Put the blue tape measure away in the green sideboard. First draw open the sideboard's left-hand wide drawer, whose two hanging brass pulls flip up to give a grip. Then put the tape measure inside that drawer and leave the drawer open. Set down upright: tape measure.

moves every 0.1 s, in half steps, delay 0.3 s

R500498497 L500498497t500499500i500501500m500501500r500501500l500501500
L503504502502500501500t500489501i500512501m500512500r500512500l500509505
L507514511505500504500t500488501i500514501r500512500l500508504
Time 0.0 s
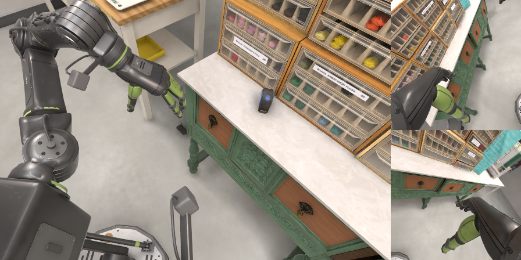C557 R517618246499600500600501492096t515488623i521606624m504606625r487607622l472604602e476573172 L477615336500600500400500507096t515512623i521394624m504394625r487393622l472396602e399601379

L515534522512500507500t500486501i500513500m500512500r500512500
L524556537517498511500t500487500i500512500m500512500r500512500l501511503
L533580552525500517500t500488500i500512500m500512500r500512500l500513502
L538602565531502522500t500488500i500512500m500512500r500512500l500513501
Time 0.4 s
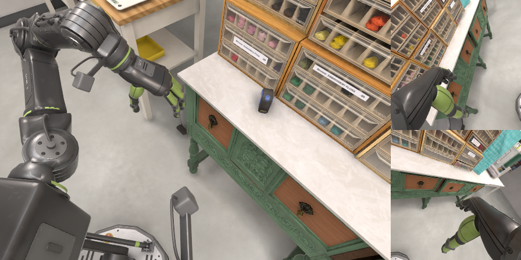C557 R517617246499600500600501492096t515488623i521606624m504606625r487607622l472604602e476573172 L478619339497600504400496507077t515500624i521409625m504406625r487405622l473405607e400601379

R501500498 L535616568536504526500t500489500i500512500m500512500r500512500l499508499
L530622569539506528500t500490500i500512500m500512500r500512500l499508499
L522626569544512532500t500491500i500505500m500510500r500510500l500504500
L518628568547518534500t500498500i500504500m500505500r500505500l500505500
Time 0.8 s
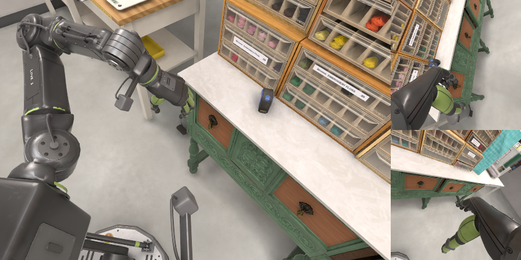C557 R517617246499600500600501492096t515488623i521606624m504606625r487607622l472604602e476573172 L485639353481595525402479505047t515485625i521424625m504421625r488421622l473421609e406599380

L512630566551524538500t500497500m500503500r500503500l500504500
L508628565556528539500
L504620562557534540500t501489498i500506499m500503499
L504608557559540541500t500496499i500503499m500502499
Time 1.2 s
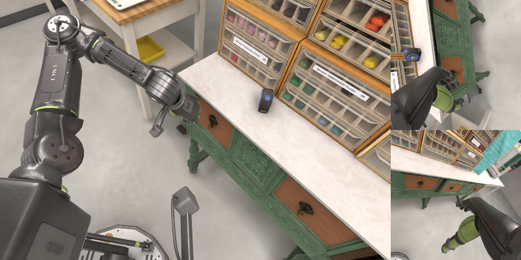C557 R517618246499600500600501492096t515488623i521606624m504606625r487607622l472604602e476573172 L489666369464574557412453505032t515478625i521431625m504431625r488430622l473428609e423603384

L504592547557544540500t499500500i500499500m500499500
L507578536554546538500t499504501m500499501
L513568528553550536500
L517560521553554536500
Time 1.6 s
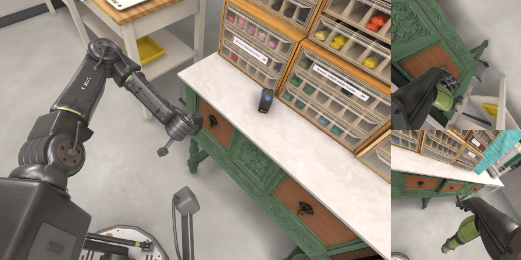C557 R517618246499600500600501492096t515488623i521606624m504606625r487607622l472604602e476573172 L490688383468531589432427501024t515472624i521434625m504433625r488431622l472429609e437624384

L520552510552556534500
L523546500549558531500
L524542489548560530500e508538486
L527538478545562527500
